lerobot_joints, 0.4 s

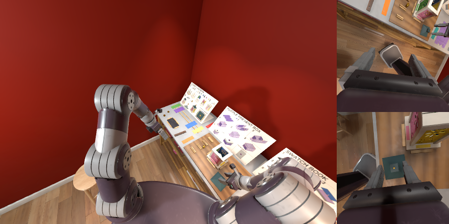R joints 49 23 83 68 76 29 10, 308 -316 115, 33 33 -88, 71 -70 1, 53. L joints 6 22 16 109 41 39 101, 430 135 345, 5 -41 -91, -63 -72 29, 94. Torso joints 888. Base. Camera 22 13 967, 70 13 -71, 18 -98 0
{"right_j1.pos": 49.3, "right_j2.pos": 23.0, "right_j3.pos": 83.3, "right_j4.pos": 68.5, "right_j5.pos": 76.4, "right_j6.pos": 28.8, "right_j7.pos": 9.8, "right_grip.pos": 56, "left_j1.pos": 6.1, "left_j2.pos": 22.3, "left_j3.pos": 16.4, "left_j4.pos": 109.5, "left_j5.pos": 41.3, "left_j6.pos": 39.1, "left_j7.pos": 101.3, "left_grip.pos": 100, "t1.pos": 887.8, "forward.pos": 0.0, "left.pos": 0.0, "turn_left.pos": 0.0}

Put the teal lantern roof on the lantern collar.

{"right_j1.pos": 48.8, "right_j2.pos": 26.1, "right_j3.pos": 83.8, "right_j4.pos": 65.3, "right_j5.pos": 77.3, "right_j6.pos": 28.6, "right_j7.pos": 9.1, "right_grip.pos": 50, "left_j1.pos": 6.1, "left_j2.pos": 22.4, "left_j3.pos": 16.3, "left_j4.pos": 109.4, "left_j5.pos": 41.2, "left_j6.pos": 39.1, "left_j7.pos": 101.4, "left_grip.pos": 100, "t1.pos": 887.7, "forward.pos": 0.0, "left.pos": -0.1, "turn_left.pos": 0.0}
